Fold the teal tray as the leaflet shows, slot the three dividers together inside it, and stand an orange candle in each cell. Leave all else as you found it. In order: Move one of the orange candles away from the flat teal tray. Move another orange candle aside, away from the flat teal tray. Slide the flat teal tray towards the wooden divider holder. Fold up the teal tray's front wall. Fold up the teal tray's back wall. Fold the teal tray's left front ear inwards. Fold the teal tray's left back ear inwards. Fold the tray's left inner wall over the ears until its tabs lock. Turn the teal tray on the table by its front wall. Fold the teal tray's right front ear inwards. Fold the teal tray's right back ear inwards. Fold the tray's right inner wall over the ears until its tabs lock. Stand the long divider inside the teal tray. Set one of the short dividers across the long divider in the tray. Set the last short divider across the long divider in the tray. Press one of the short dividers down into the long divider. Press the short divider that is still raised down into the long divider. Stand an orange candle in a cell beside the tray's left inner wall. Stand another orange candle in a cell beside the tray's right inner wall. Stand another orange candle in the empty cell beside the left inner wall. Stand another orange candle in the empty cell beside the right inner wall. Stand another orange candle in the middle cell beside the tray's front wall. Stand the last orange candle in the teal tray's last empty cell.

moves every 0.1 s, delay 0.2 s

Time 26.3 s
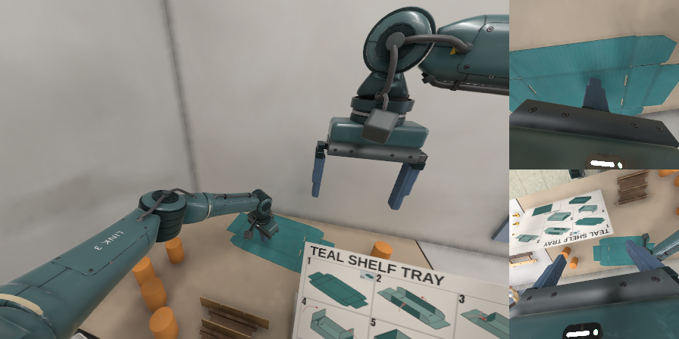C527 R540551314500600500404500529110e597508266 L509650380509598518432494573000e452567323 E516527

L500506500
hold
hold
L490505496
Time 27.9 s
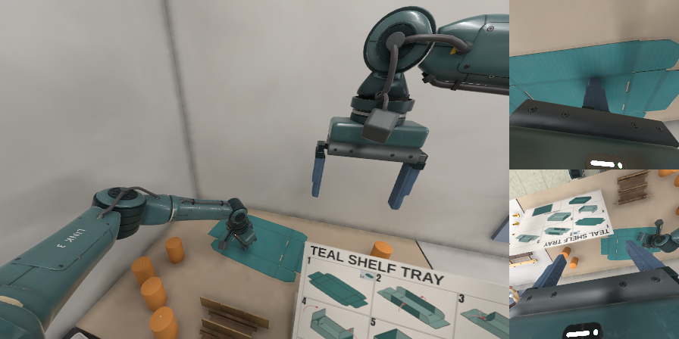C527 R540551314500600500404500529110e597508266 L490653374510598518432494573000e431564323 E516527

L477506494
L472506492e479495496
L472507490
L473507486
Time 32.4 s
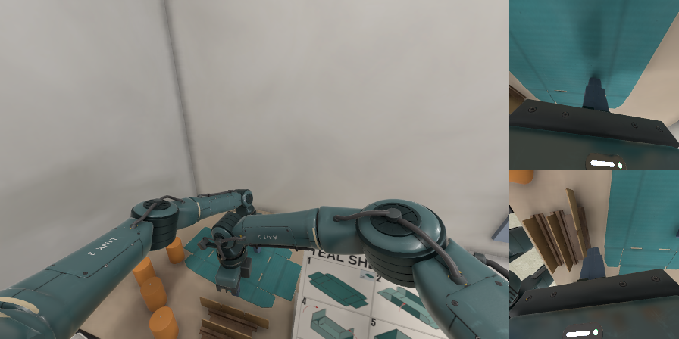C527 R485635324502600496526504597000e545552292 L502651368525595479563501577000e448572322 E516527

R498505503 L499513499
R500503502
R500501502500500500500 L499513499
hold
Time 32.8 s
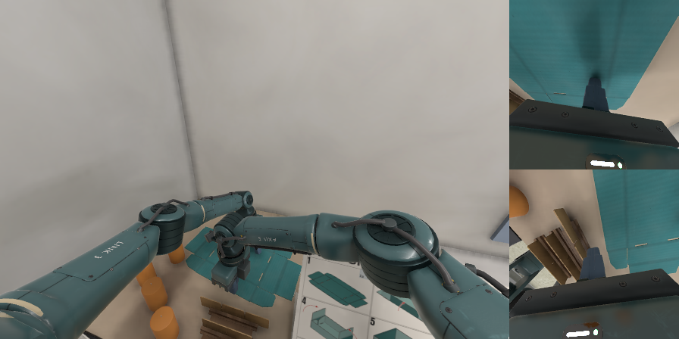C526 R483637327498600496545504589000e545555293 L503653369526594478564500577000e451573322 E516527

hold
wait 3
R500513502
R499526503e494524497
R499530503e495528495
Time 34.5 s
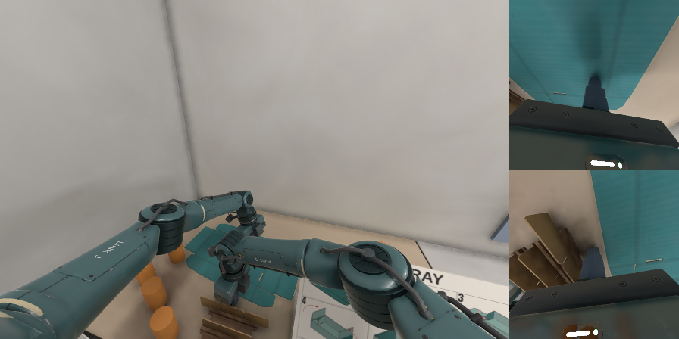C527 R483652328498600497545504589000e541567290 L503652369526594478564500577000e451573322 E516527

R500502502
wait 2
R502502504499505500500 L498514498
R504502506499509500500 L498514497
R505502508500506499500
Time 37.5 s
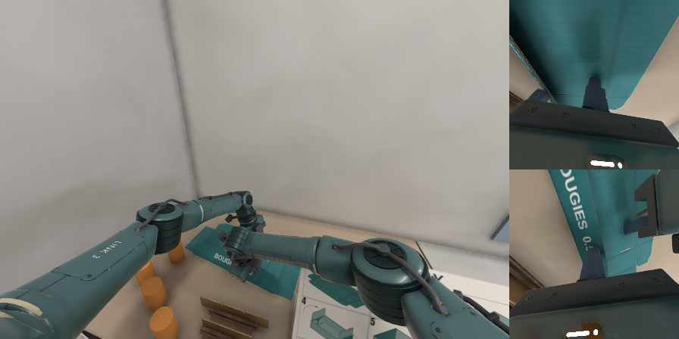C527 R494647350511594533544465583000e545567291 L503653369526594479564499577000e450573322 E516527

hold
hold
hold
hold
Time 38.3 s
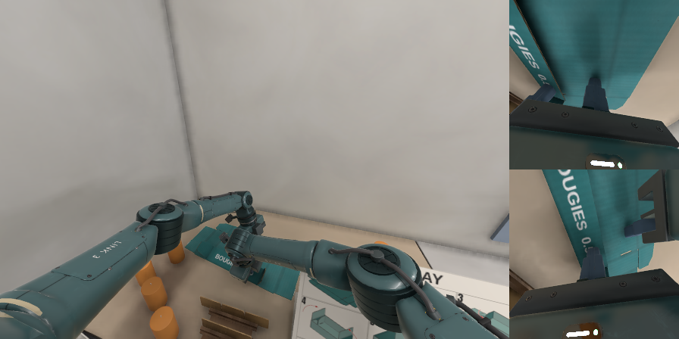C526 R495649351511593534544465582000e544569290 L503653369526594480564499577000e450573322 E516527

R493473490497500502500 L498503497499500501500
R494470491496501502500 L500492499500500501500
R498478495498505502500 L504483505503498501500
R501488500501510503500 L508477512506496503500
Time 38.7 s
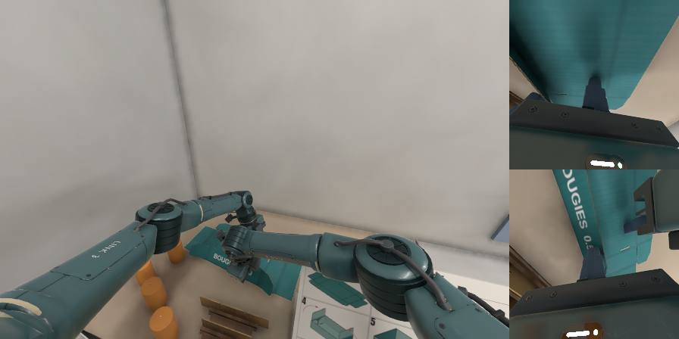C527 R493642347510594532544467583000e547564291 L503652368526594479564499577000e449573322 E516527

R504497505504517504500 L513476521510493506500e511479505
R506500508506524504500 L519475528514490508500
R507502509508527505500 L521474531515488508500
R507502509509526506500 L520475530515489508500
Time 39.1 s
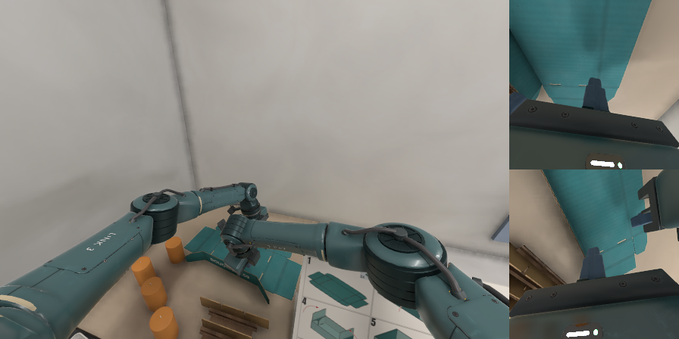C527 R494636347511594531558468575000e549561292 L506644373522597489560495580000e449566324 E516527

R506503508508524505500 L516481524513491506500
R506505507507521505500 L511487516509494504500
R503514504505513503500 L505493509505497502500
R502523502503507501500
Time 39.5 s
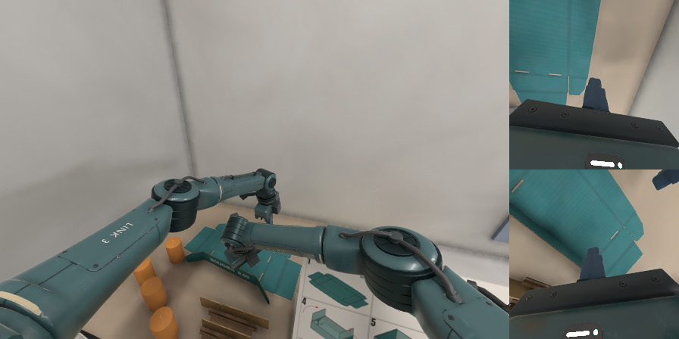C527 R496637350517591537584467543000e547562291 L515633386511598513548483586000e461560323 E516527

R500529501501503501500
R500528501
R500522500
R500515499
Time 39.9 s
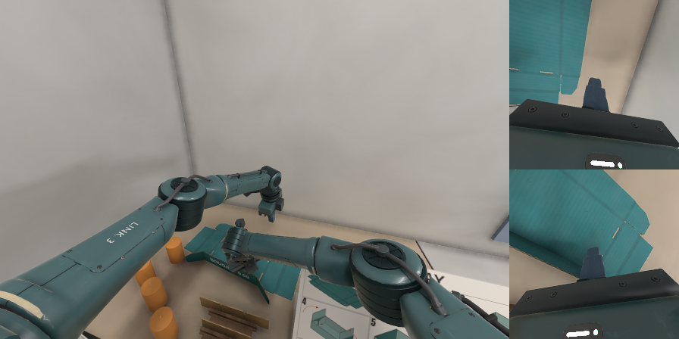C527 R498645352519590539590469529000e545568290 L516631388509598518546480587000e463559323 E516527

R499509495
R498509491
R497510491
R498512492
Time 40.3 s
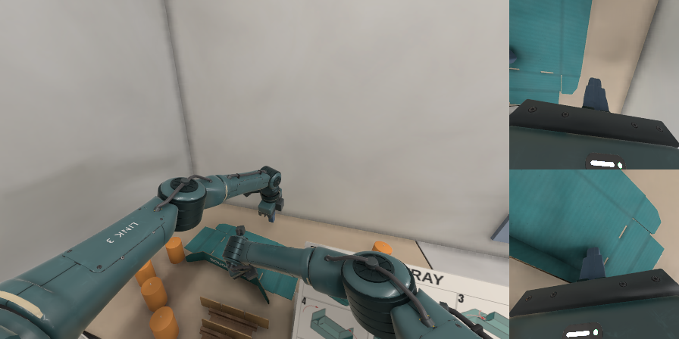C527 R497651352519589541590468528000e543572289 L516631388509598518546480587000e463559323 E516527

hold
hold
hold
hold
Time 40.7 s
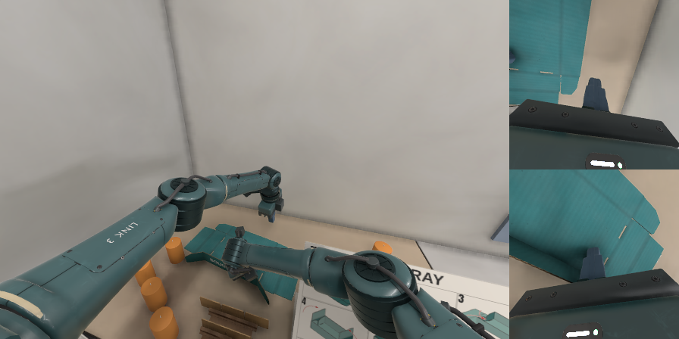C527 R497650352519589542590467528000e543572289 L516631388509598518546480587000e463559323 E516527

R497511491 L499510501501499499500
R497510490 L498519501502499498500
R496509489 L498521501503499499500
R496508489 L499516501503499499500
R497508491 L500509500
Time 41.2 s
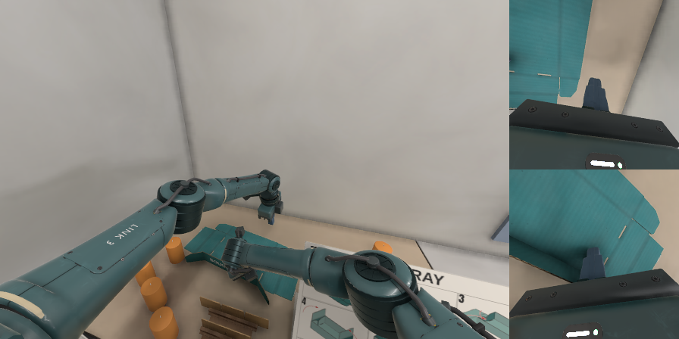C527 R497650351519589542590467528000e543571289 L516635388510598519545478587000e462561323 E516527

hold
hold
L500501500
hold
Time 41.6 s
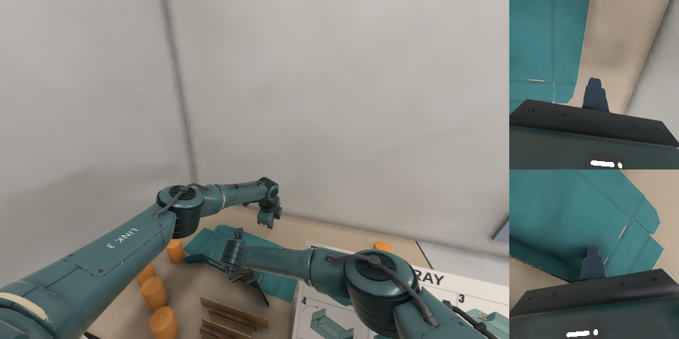C527 R497650350519589541590468528000e543571289 L515640388511597522544475586000e461563323 E516527

hold
L499511499501500499500
L498523499502500499500e499508498
L498528499
L499525499
L500520499
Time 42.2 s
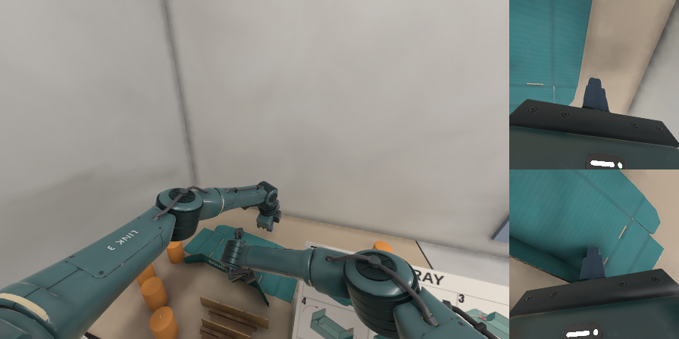C527 R497650350519589541590468528000e543571289 L515645387512597523544474586000e461565322 E516527

L499514500
L500507500
hold
hold
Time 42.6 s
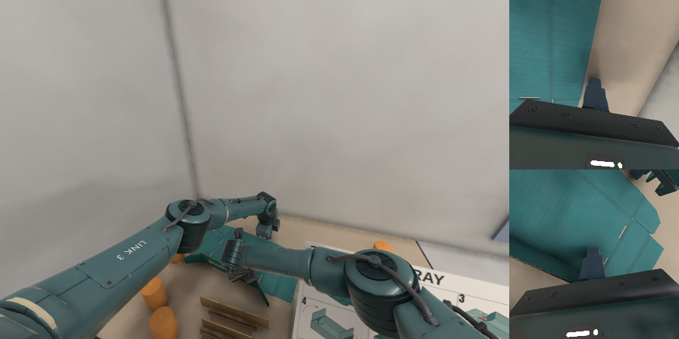C527 R497650350519589541590468528000e543571289 L515653387512596524544473586000e464571320 E516527

R499510497 L499503497498505502500
R500512499 L497502495498508503500
L497501494498506502500
L497501495
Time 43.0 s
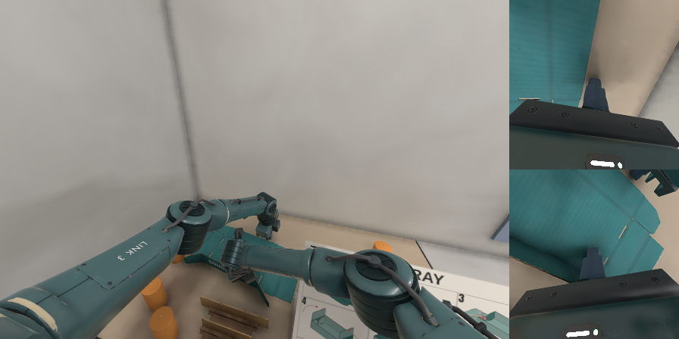C527 R497650350519589541590468528000e543571289 L515653387511597523546474585000e465571320 E516527

L497501497
L497502496499500500500
L498500497494501495500
L498498498489500489500
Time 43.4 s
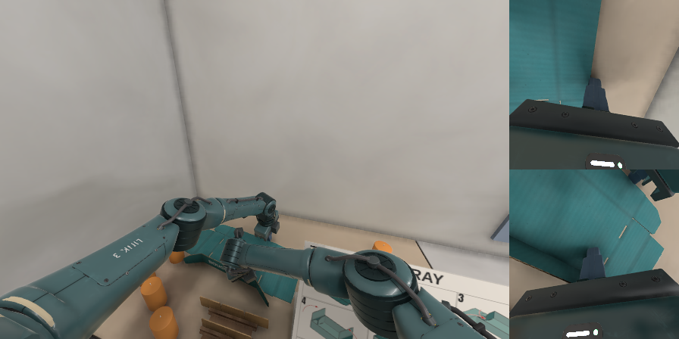C527 R496650350519590540590468529000e543571289 L514653385511597522551476583000e461570321 E516527

L497496497488494489500
L497495497491489494500
L497495495496489503500
L497493494501493510500
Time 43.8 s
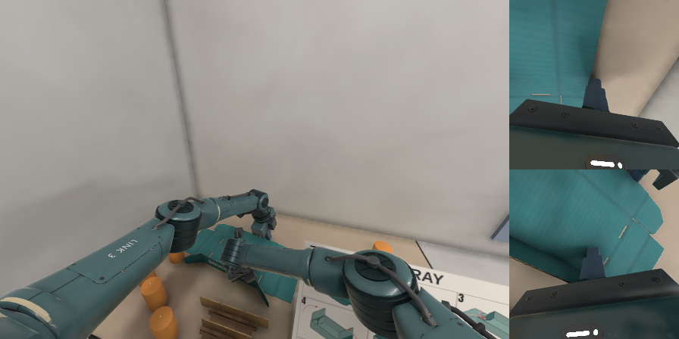C527 R496650350519590540590468529000e543571289 L514651385523597513545478587000e459571321 E516527

L497492493502498514500
L496491492501502513500e509484503
L494488487496505509500
L491487482490506505500
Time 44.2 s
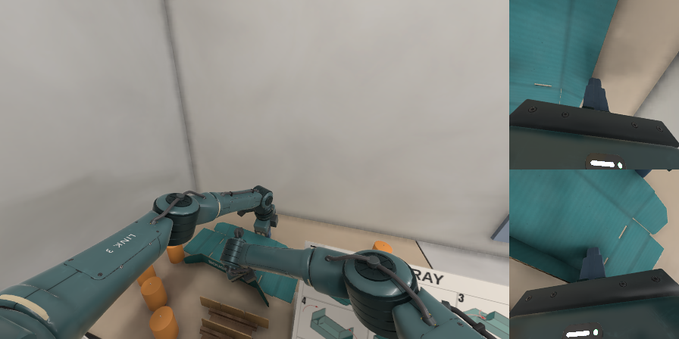C527 R497650350519590540590468529000e543571289 L513647384511598516538481591000e459567323 E516527

R500512500 L488491477486503505500
L487498474485501506500
L487507475486500506500
L488515478487500506500
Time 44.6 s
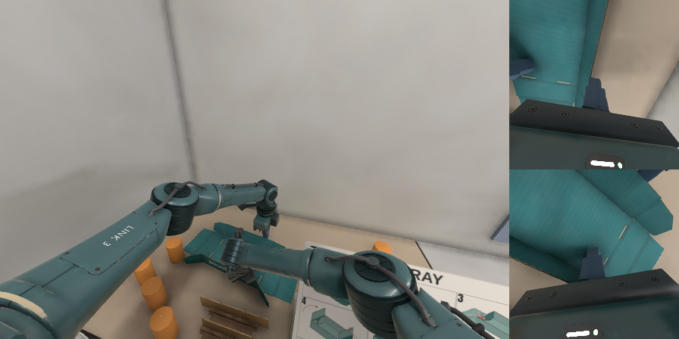C527 R497651350519590540590468529000e543572289 L509642377502600505545495589000e458562324 E516527

L491520484490500505500
L494521490493500503500
L496519494496500502500
L497518497498500501500
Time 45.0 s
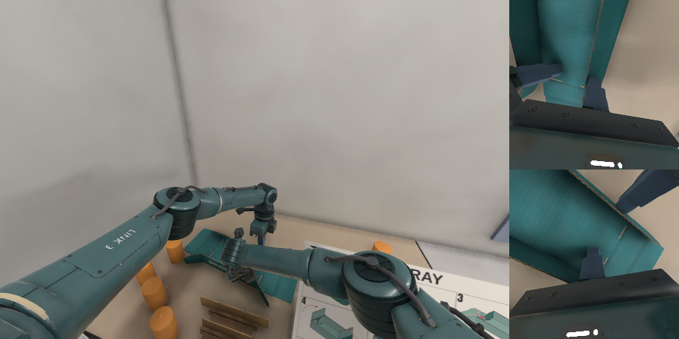C527 R497651350519590540590468529000e543572289 L505646367493599488545514588000e460565323 E516527

L498515498
L499512500
hold
hold
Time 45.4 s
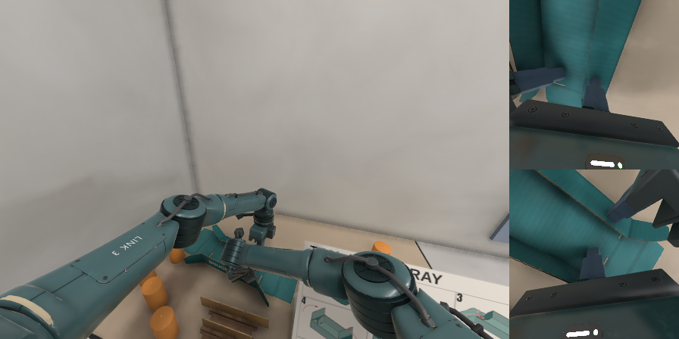C526 R497651351519589540590468528000e543572290 L504649366492598484545518587000e462568322 E516527

hold
L500506502500500500500
hold
hold
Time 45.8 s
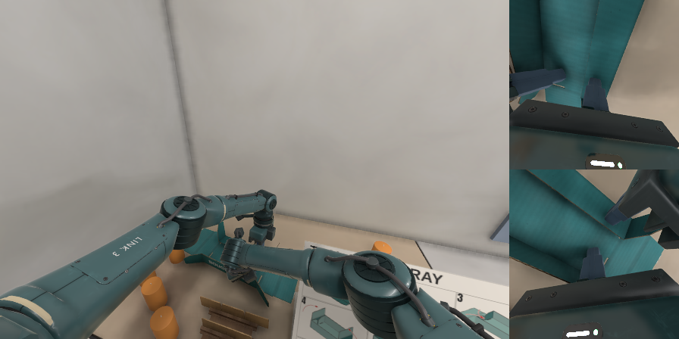C526 R497651351519589540590468529000e543572289 L503651365491598483545519587000e462569322 E516527

hold
hold
L502495507502500499500
L505483511504500498500
L506472513506499497500e486477508
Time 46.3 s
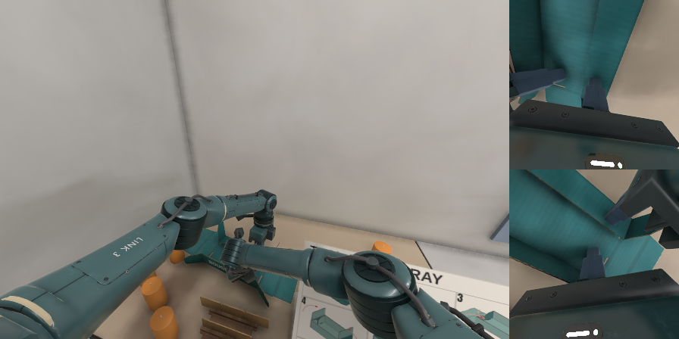C526 R497651351519590540590468529000e543572289 L503650365491598483545519587000e462569322 E516527

L505468512506499497500e484474507
R501513501 L502467509504499497500e486478507
L497469506502498499500e486481505
L485473505501490501500e479481504
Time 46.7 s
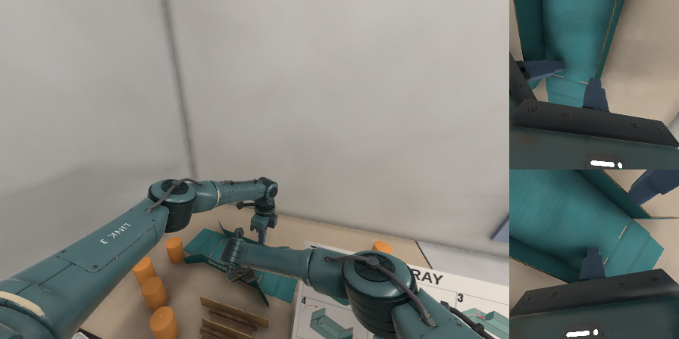C527 R497651350519590540590468529000e543572289 L506638369495600492545510589000e457561325 E516527

L473476506500481501500e471480503
L464481506500475501500
L461486505501472502500
R500513502 L460493501501472502500
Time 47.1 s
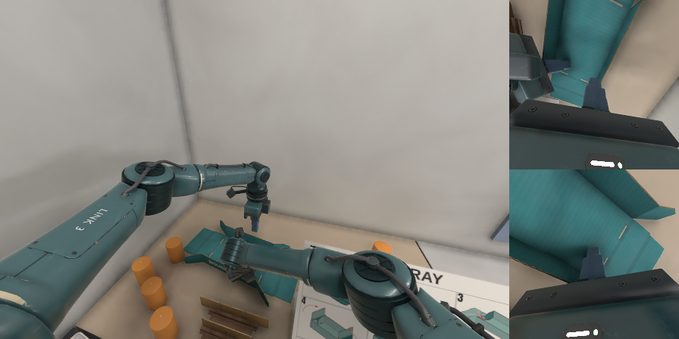C527 R496651350519590540590468529000e543572289 L497625371496600493526508596000e448552326 E516527

L460498497500472501500
L460504491499472499500e459493492
L461509487499472499500
L461513485499472499500
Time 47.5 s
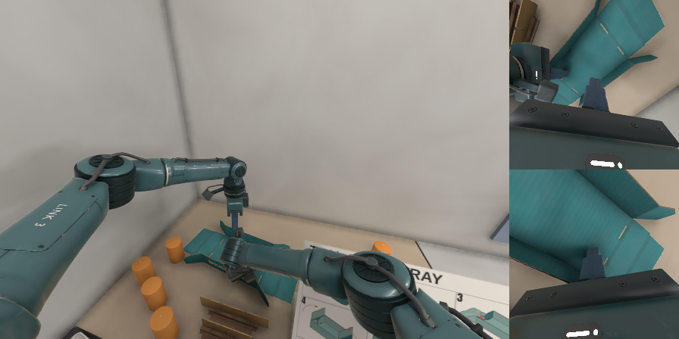C526 R496651351519590540590468529000e542572289 L480622370497600493483507598000e431547325 E516527

L461515483498472499500
L461515481498471499500
L462515481498472500500
L462516480498472500500
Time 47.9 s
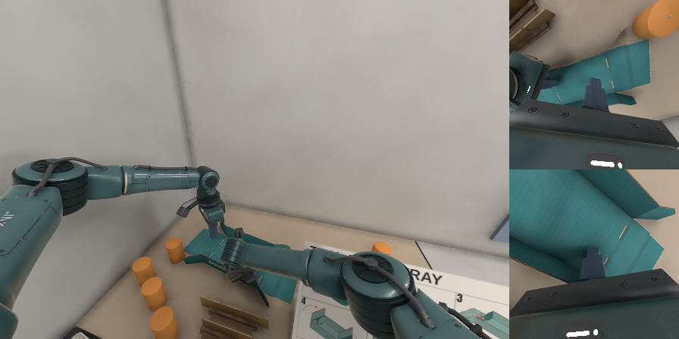C526 R497651351519590540590468529000e542572289 L463627362502600492444508582000e412547319 E516527

L464517481498473500500
L471518486498479500500e478502484
L481517491498487500500
L491511497499493500500
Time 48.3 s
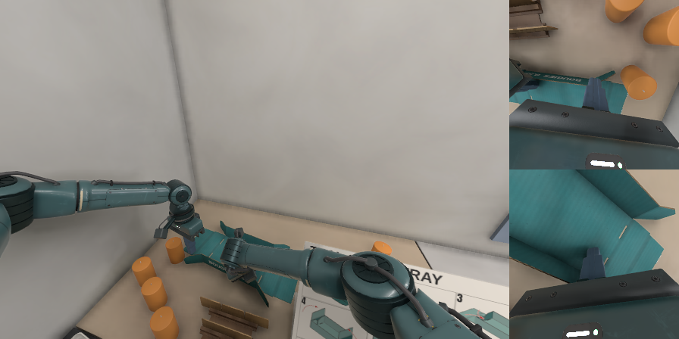C526 R497651351519590540590468529000e542572289 L447633353506599491416509553000e396549310 E516527

L497506501499498500500
hold
hold
hold
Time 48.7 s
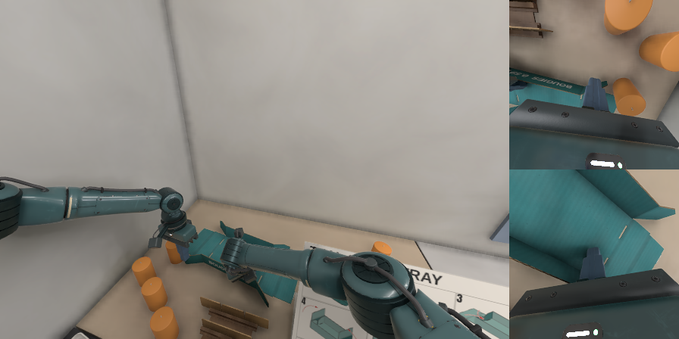C526 R496651351519590540590468529000e542572289 L443637351507599491411510545000e393550307 E516527

L500501502
L500502503
hold
L500503503
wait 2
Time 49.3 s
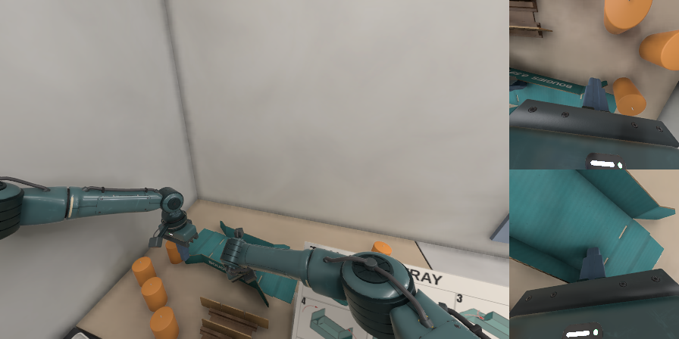C526 R496651351519590540590468529000e542572289 L443637351507599491411510545000e393550307 E516527

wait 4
R502512498 L499515501
R503512496 L499528501
R504511495 L498530503
L498525506
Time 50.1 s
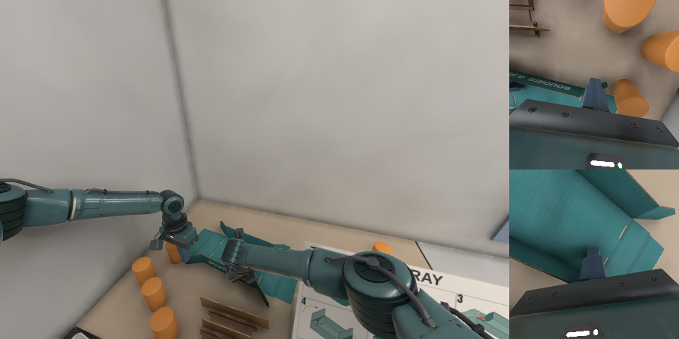C527 R497651350519590540590468529000e543572289 L443641351507599490411510545000e394551307 E516527

L498515518
L499506530501500500500
L505502535e523505516
L514501535501500499500e529506519
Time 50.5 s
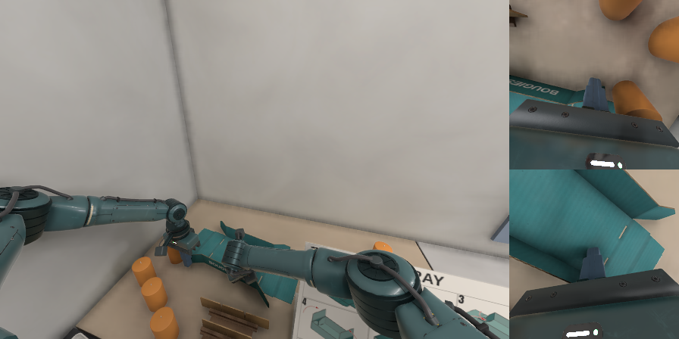C527 R497651350518589541591469528000e544571289 L442650356507599491411510545000e398556310 E516527

R503512495497500499500 L526500528e530506517
L535500516502499500500e527504514
L537501499e517500508
L533501486501500500500e508496504
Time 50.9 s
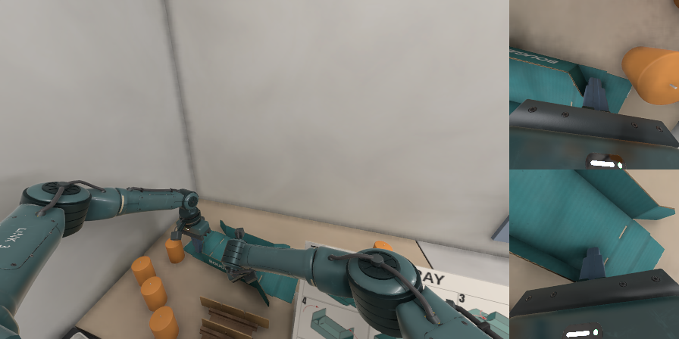C527 R497650350518589541590468528000e545571289 L450649369508599492411511545000e409557317 E516527

L522501478
L511500475
L502494483
L498487493
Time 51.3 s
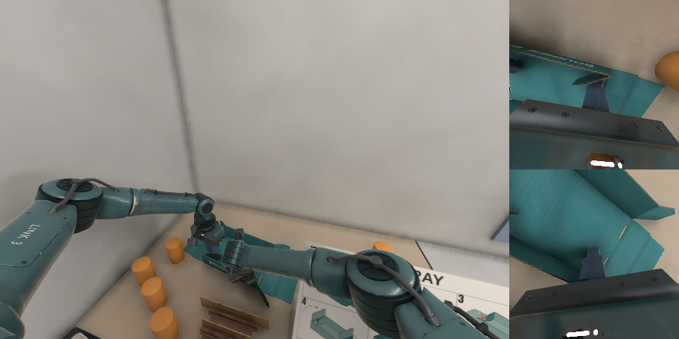C527 R497651350518589542590468528000e544571289 L462650362507600493411510545000e414557319 E516527

L496477501500500499500
L497469507501500499500
L500475516503500499500
L504486526505500497500
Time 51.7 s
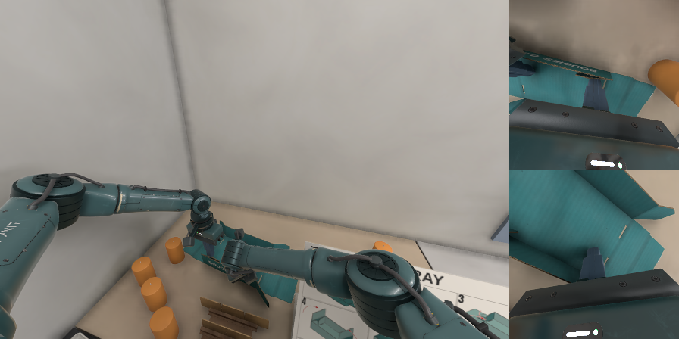C527 R497651350518589542590468529000e544571289 L461642359508599494411510545000e408553317 E516527

L508495539509499495500e511499506
L510500548512499494500
L510501553513499494500
L511501554513499494500
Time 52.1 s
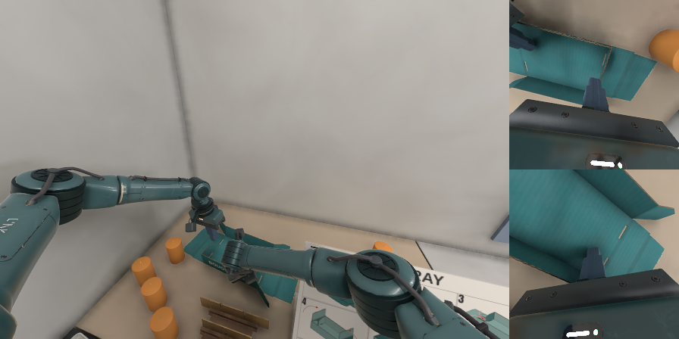C527 R497651350518589542590468529000e544571289 L464636372514599505411510545000e410551318 E516527

L511501553513499493500
L510503549513499494500
L507510538510500495500
L505518525507500497500
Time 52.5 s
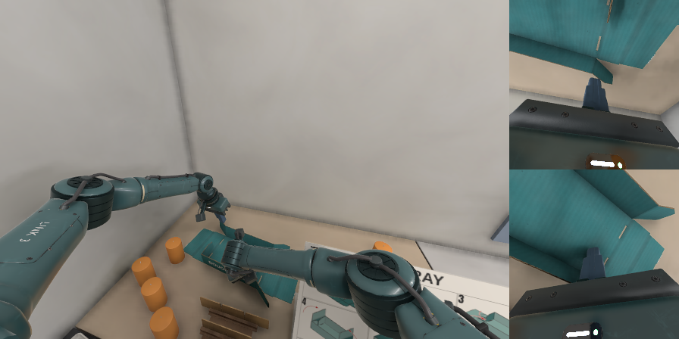C527 R497651350518589542590468529000e544571289 L468636395523594524412510546000e419557321 E516527

L501527512
L497530503
L488523495498500501500e501509499
L479512489495500502500
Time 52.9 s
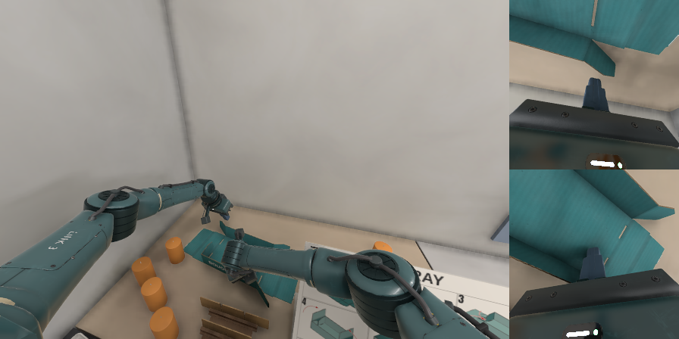C527 R497651350518589542590468529000e544571289 L470645404527591531412510547000e428565322 E516527

L474505480494500503500
L476504471493500504500
L487502466492501504500
L502502463492501504500
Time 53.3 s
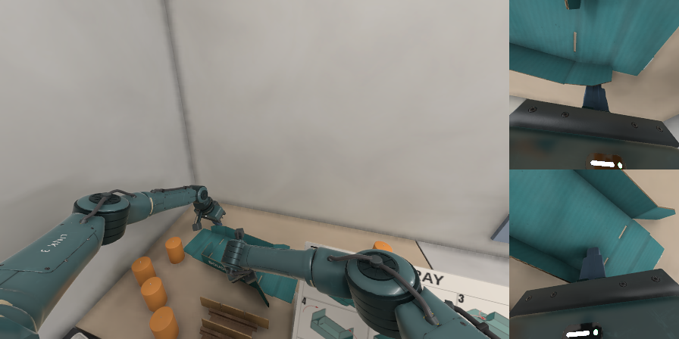C527 R497651350518589542590468529000e544571289 L461649397524594525412510546000e424566321 E516527

L517501468493500504500e496487501
L528501476493500503500e510492506
L533501491494501502500e523499509
L532501503495501502500
